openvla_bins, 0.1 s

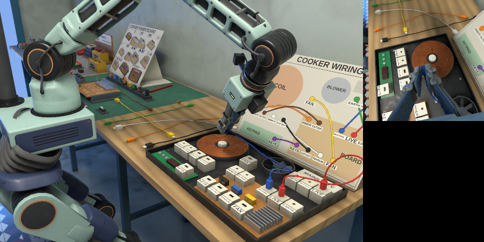R 119 10 868, -22 53 82, 85 -31 43, 11. Base. Camera 1257, 0 -93 -38

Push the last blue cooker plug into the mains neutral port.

130 126 118 122 125 116 0 128 128 128
